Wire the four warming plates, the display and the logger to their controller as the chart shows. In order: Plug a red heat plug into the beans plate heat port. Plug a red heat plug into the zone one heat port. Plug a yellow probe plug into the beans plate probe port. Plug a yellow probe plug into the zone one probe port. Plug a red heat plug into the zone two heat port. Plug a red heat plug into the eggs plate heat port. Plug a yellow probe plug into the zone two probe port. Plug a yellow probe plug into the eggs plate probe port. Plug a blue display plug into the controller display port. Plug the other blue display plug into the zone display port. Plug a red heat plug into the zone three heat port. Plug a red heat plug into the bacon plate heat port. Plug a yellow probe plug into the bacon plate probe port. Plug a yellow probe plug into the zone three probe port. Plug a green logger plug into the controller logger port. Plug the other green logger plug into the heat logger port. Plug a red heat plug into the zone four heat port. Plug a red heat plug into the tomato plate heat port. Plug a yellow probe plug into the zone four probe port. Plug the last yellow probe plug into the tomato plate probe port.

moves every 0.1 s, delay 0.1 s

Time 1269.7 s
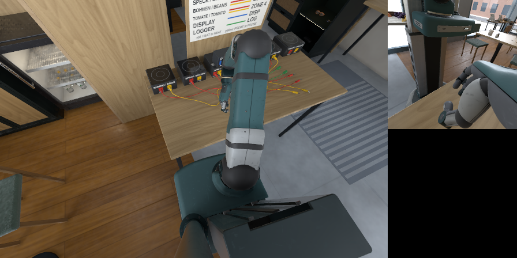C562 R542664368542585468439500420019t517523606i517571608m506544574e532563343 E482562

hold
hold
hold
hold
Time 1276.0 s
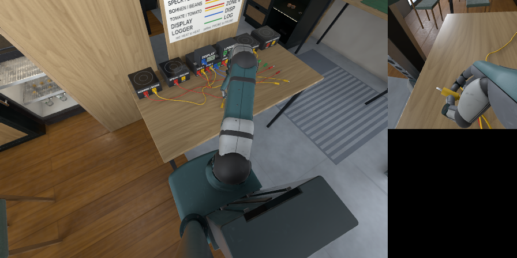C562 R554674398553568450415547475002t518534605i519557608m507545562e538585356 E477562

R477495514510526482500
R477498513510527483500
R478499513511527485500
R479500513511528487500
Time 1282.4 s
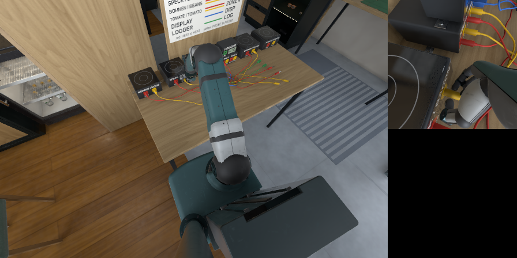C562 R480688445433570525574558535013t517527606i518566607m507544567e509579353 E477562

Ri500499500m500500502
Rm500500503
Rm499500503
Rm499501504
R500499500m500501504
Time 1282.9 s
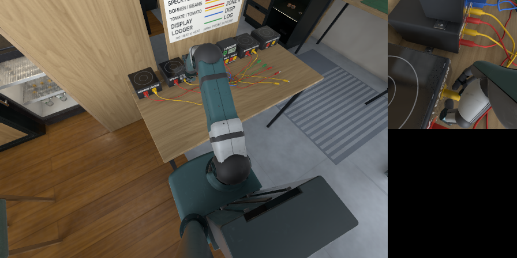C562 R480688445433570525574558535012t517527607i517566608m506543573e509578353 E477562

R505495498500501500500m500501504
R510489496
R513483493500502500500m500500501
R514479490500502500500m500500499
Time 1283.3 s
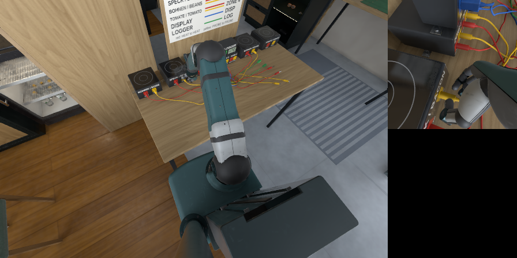C562 R484683443434570526574558534013t517527607i517566608m506544576e511573351 E477562

R512472484m500500498
R508467477500498499500
R499469468500492497500
R489475460500486495500
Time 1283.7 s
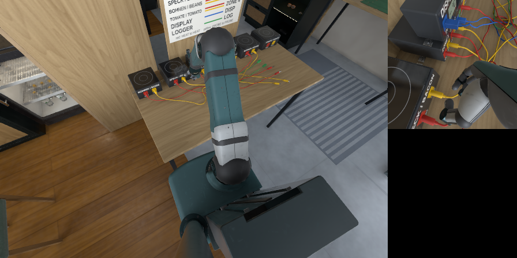C562 R488672435434571526574557536013t517527607i517566608m506544574e513563345 E477562

R483482456501483494500
R480488454501481494500
R479493452501480493500
R478496452501479493500
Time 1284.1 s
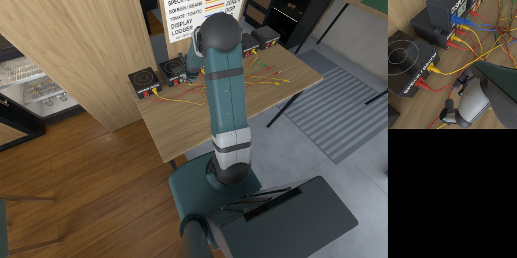C562 R480665412437577508566548558013t517527607i517566608m506544574e512548330 E477562

R478498451501478493500
R478499452502478493500
R478499452502478494500
R477500451502478494500
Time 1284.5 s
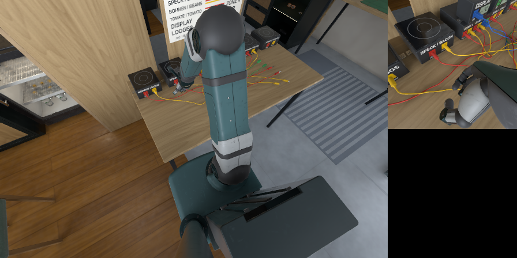C562 R472664391445583491547540579013t517527607i517566608m506544574e509541320 E477562

R477500451502476494500
R477499452502476494500
R476499451502475494500
R475500451503474494500
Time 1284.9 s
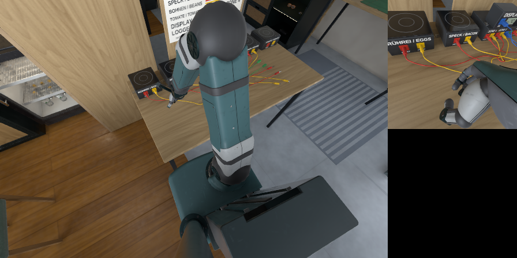C562 R464664369460588477519533592013t517527607i517566608m506544574e507537310 E477562

R472500451503473495500
R469499452503472495500
R467499454503471495500
R465499454504471495500
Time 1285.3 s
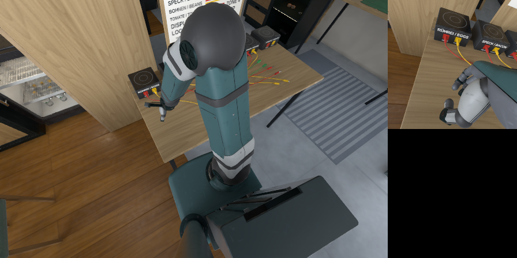C562 R454664351477592469486528595013t517527607i517566608m506544574e505535304 E477562

R464500454504470496500
R464500452504470496500
R467499450505470496500
R471499448505470497500
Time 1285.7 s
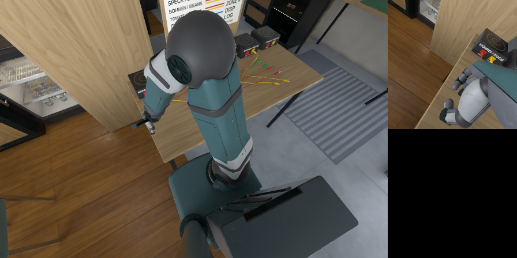C562 R440664329500596472443523578013t517527607i517566608m506544574e499534296 E477562

R476499445505470497500
R480500443505470497500
R484500442505469498500
R486500442506470498500
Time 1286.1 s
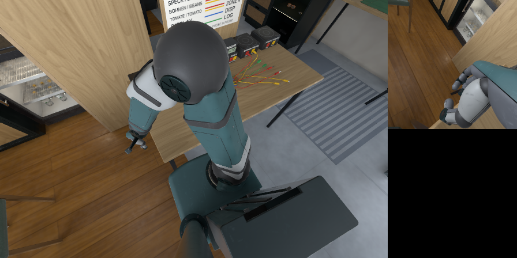C562 R434664310514597482417522551013t517527607i517566608m506544574e497534290 E477562

R487499442505470499500
R488500441505470499500
R488500442505471499500
R489500446505473499500
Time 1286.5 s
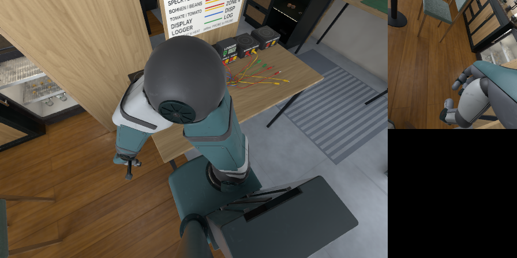C562 R429664288521598500403521511013t517527607i517566608m506544574e495533282 E477562

R492500457504479500500
R495500470502486500500
R498500483501493500500
hold
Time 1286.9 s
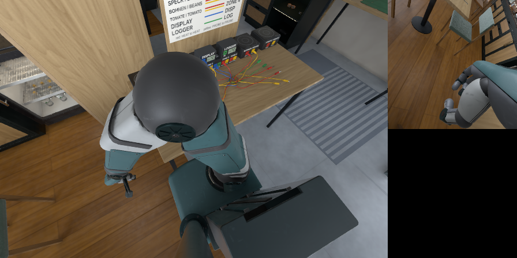C562 R426664273520597511404522484013t517527607i517566608m506544574e493534276 E477562

hold
hold
hold
hold
R499500499
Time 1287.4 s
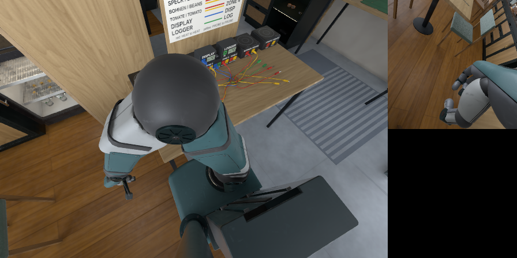C562 R426664272520597511404522484013t517527607i517566608m506544574e493534276 E477562

hold
R500500499
hold
hold
hold
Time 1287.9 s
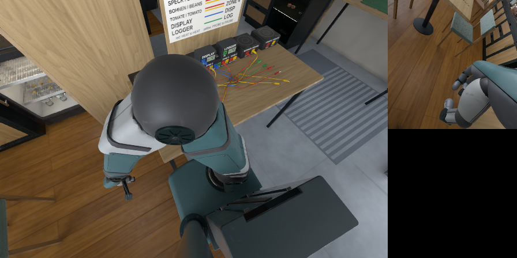C562 R426664272520597511404522484013t517527607i517566608m506544574e493534276 E477562

B499500498
B497500490
B494500479
R500500501 B490500468
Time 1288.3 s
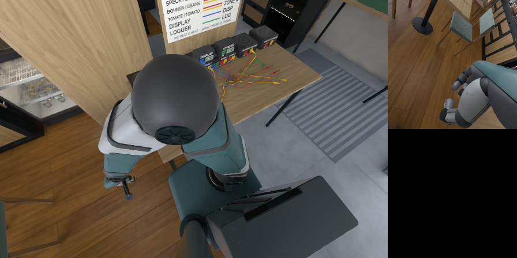C562 R426664272520597511404522484013t517527607i517566608m506544574e493534276 E477562

B487500459
B484501450
B482501441
B479501435
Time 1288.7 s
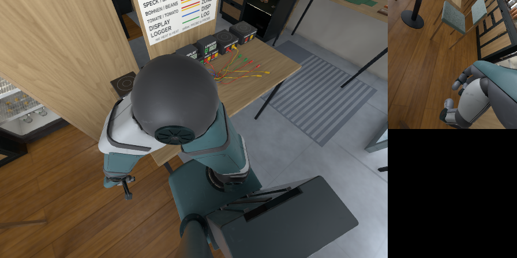C562 R426664272520597511404522484013t517527607i517566608m506544574e492534276 E477562

B478501430
R501500500 B476502425
B475502423
R500500501 B475502423
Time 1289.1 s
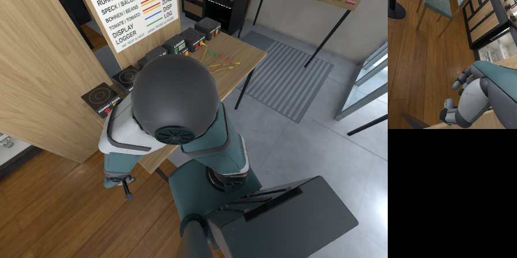C562 R426664272520597511404522484013t517527607i517566608m506544574e492534276 E477562

B476502423
B476502424
B477502429
B479502434
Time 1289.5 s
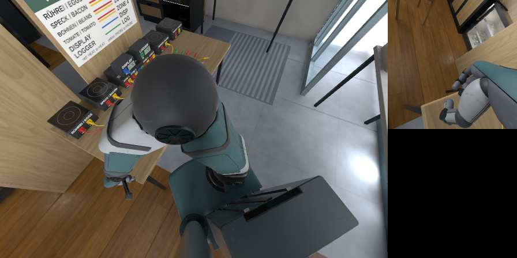C562 R426664272520597511404522484013t517527607i517566608m506544574e492534276 E477562

B481501440
B483501447
R500500500 B485501454
B488501464
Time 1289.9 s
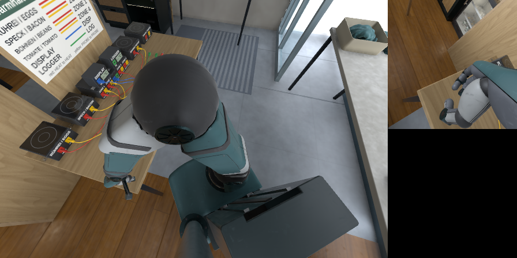C562 R426664272520597511404522484013t517527607i517566608m506544574e492534276 E477562

R500500500 B492501474
B496500485
R500500500 B500500493
B506500491
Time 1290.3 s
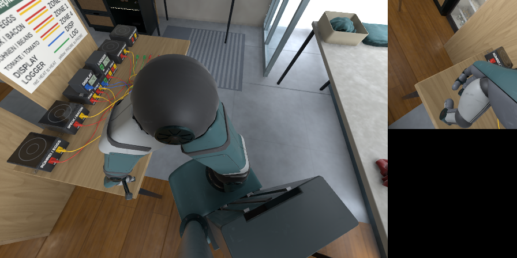C562 R426664272520597511404522484013t517527607i517566608m506544574e493534276 E477562

B514500480
B523500467
B531499454
R500500501 B538498443
